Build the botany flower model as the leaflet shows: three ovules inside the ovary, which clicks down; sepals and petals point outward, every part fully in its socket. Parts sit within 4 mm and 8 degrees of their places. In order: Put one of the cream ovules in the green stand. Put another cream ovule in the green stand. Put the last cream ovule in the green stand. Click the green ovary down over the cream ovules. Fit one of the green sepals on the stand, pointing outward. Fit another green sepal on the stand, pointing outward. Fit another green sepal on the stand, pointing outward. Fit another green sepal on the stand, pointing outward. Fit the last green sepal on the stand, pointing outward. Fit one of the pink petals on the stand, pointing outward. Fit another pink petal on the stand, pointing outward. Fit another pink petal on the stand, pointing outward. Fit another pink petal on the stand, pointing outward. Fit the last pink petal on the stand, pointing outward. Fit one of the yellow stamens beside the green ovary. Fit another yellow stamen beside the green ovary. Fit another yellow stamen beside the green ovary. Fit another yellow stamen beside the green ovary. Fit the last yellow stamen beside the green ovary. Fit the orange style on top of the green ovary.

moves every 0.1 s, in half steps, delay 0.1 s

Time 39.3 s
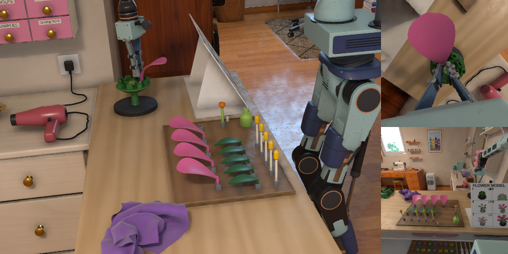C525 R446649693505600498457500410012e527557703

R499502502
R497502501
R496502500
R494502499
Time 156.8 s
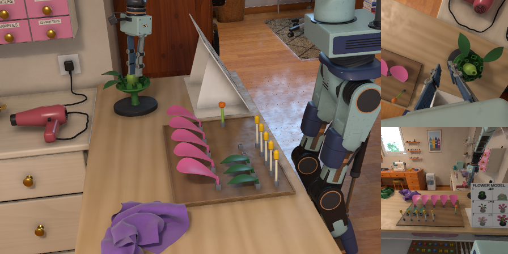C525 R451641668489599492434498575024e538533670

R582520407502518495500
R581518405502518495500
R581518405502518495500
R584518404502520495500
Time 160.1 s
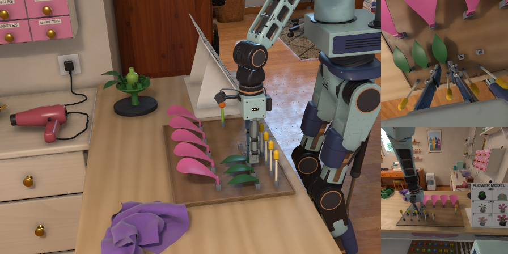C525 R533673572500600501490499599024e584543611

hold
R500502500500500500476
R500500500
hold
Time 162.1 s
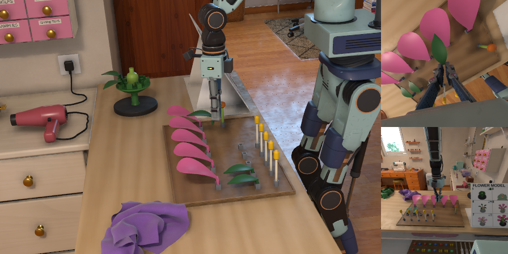C525 R509654607499600500529500596008e575527625

R430480600499546502500e461498529
R429480602501548503500
R430482600502548501500
R427482601501548503500
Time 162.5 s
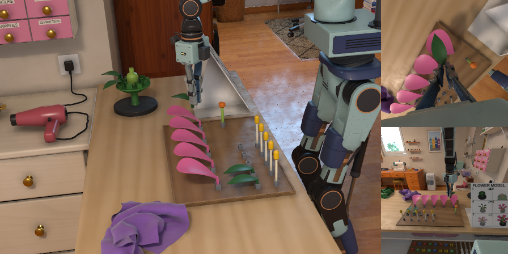C525 R494650629499600501560500580008e566526631

R430482600501548503500
R430482600501548503500
R430480600502548501500
R430480600502548501500e450532535
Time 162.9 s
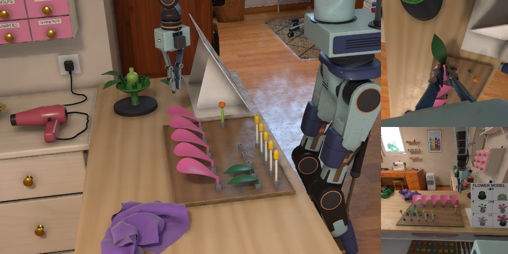C525 R478646651498600502585500553008e556529639

R430482598501546503500e448536538
R429482602501544503500
R429480602501542503500
R430480600501540503500
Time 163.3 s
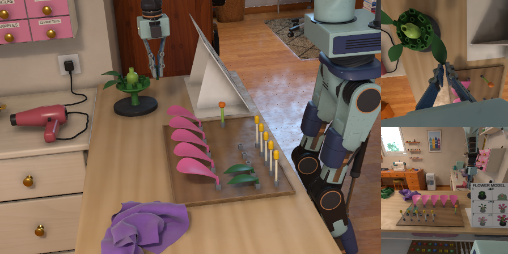C525 R463641673499600504598500521008e544537648

R430482598501536503500
R434490595501530503500
R440498587502526501500
R450510570501518503500
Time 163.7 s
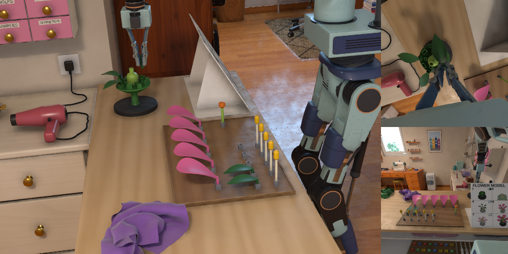C525 R449638694500600505600500495008e533547664

R461520555501512503500
R475528533499508502500
R487530514
R497522503
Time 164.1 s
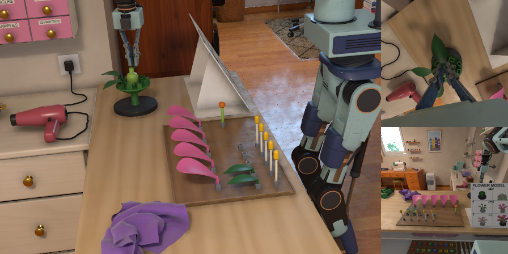C525 R442644704500600505599501486008e526560680

R498512499
R500508500
R500508500
R500506500
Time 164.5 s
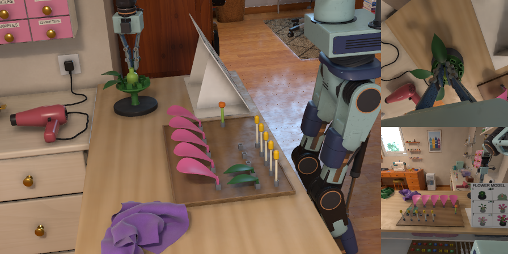C525 R441646704499600505599501486008e526561680

R500504500
R500502500
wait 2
R501502503
R502504505
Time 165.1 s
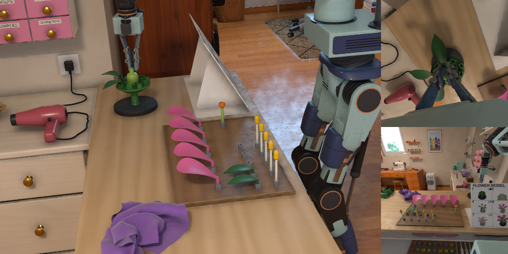C525 R441647704499600505599501487008e526562680

R502506505
R501508503
R500510500
R500510500
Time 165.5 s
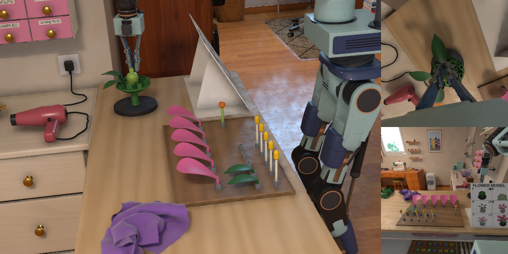C525 R442648705500600505599501487008e526562680

R499508502
R500510500
R500510500
R500510500
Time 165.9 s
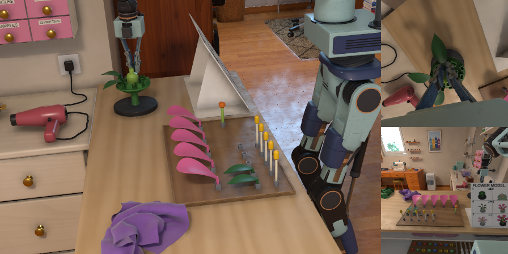C525 R442650705500600505599501487008e526563680

R500510500
R500510500
R500506500
R500504500
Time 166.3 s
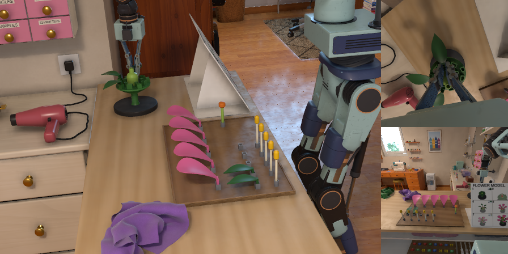C525 R442652705500600505599501487008e526564680

hold
hold
R500500500
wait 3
R500500500500500500510
R500500500500500500509
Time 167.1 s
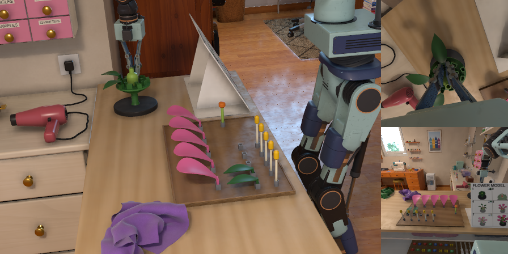C525 R442652705499600505599501487008e526564680

hold
hold
R500494500
R500474500
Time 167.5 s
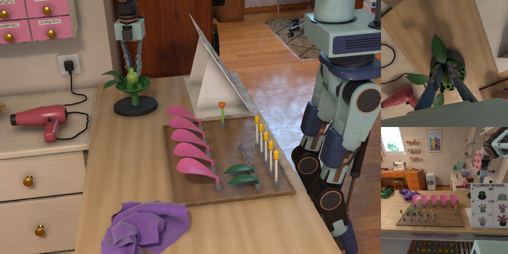C525 R442652705499600505599501487017e526564680

R505450493
R516432474500496500500
R532434448500488500507
R550462422500482500500
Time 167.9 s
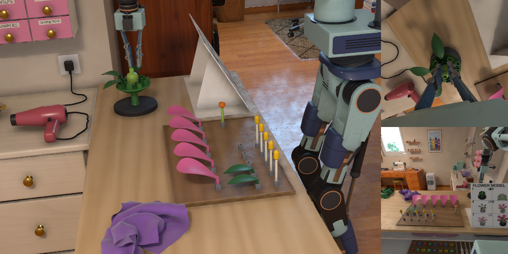C525 R444641701499600505599502489017e527556676

R563490401501476498500
R568508395501470498500e550448411
R568516396499468497500
R568518397499464497500
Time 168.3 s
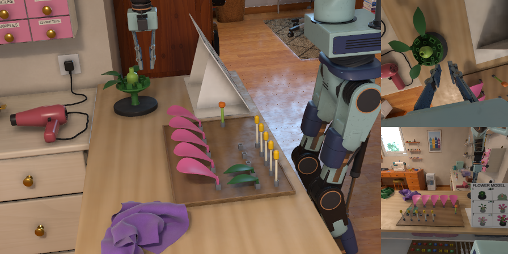C525 R457639680498600504600502508024e538541658

R566518396501462498500
R566518396501460498500
R567518394499458497500
R568518396499456497500e548478456
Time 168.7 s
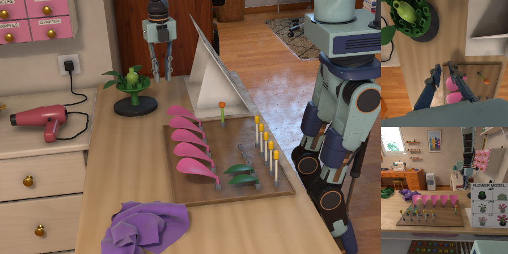C525 R472643658497600503593501537024e549533645

R568518396499456497500e547484457
R566518396499456497500e545486463
R566518396499454497500e543488467
R566516396499454497500e542492468
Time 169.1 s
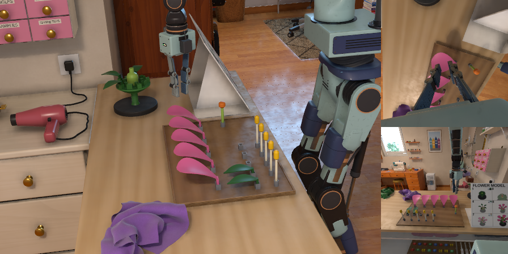C525 R488648632498600502572500569024e562528634

R567518398499456497500
R565518398499456497500
R568518395499456497500
R568518395500456500500
